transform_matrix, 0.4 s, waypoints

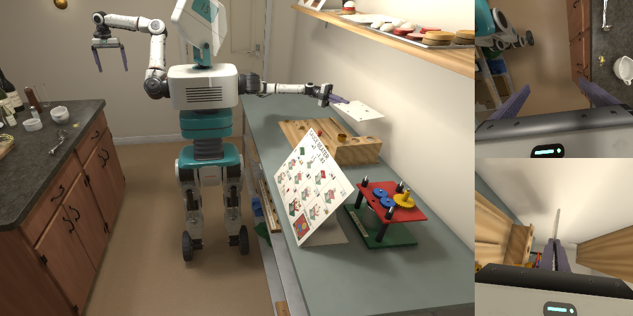R 9 -756 241, -87 -48 -2, -2 -1 100, 6. L 329 501 384, 0 0 -100, 0 100 0, 128. Base. Camera -1302 -11 835, 82 -9 -56, -12 -99 -1
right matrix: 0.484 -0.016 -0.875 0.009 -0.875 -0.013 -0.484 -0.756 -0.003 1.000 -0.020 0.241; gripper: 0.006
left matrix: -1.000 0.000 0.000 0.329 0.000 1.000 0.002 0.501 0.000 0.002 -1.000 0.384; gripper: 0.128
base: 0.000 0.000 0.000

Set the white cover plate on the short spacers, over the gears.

right matrix: 0.583 0.017 -0.813 -0.056 -0.813 0.004 -0.583 -0.706 -0.006 1.000 0.016 0.288; gripper: 0.000
left matrix: -1.000 0.000 0.000 0.329 0.000 1.000 0.000 0.501 0.000 0.000 -1.000 0.384
